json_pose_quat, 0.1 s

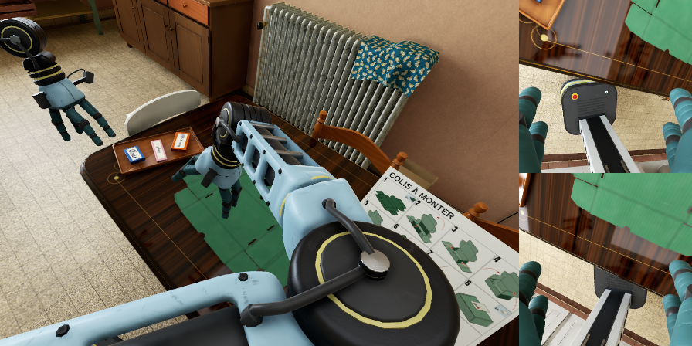R 480 -172 255, 0 34 -94, 0 -94 -34, 112, tips 19 -66 131, 19 66 131, -19 66 131, -19 -66 131. L 477 170 255, 0 -34 -94, 0 -94 34, 112, tips 19 66 131, 19 -66 131, -19 -66 131, -19 66 131. Base. Camera 170 -386 715, 66 21 -72, 43 -89 13
{"right": {"position": [0.480, -0.172, 0.255], "rotation": [0.174, -0.985, -0.001, -0.001], "gripper": 0.112, "thumb": [0.019, -0.066, 0.131], "index": [0.019, 0.066, 0.131], "middle": [-0.019, 0.066, 0.131], "ring": [-0.019, -0.066, 0.131]}, "left": {"position": [0.477, 0.170, 0.255], "rotation": [0.173, 0.985, 0.000, -0.003], "gripper": 0.112, "thumb": [0.019, 0.066, 0.131], "index": [0.019, -0.066, 0.131], "middle": [-0.019, -0.066, 0.131], "ring": [-0.019, 0.066, 0.131]}, "base": [0.000, 0.000, 0.000]}

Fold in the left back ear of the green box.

{"right": {"position": [0.478, -0.172, 0.256]}, "left": {"position": [0.476, 0.170, 0.255]}, "base": [0.014, 0.002, -0.028]}
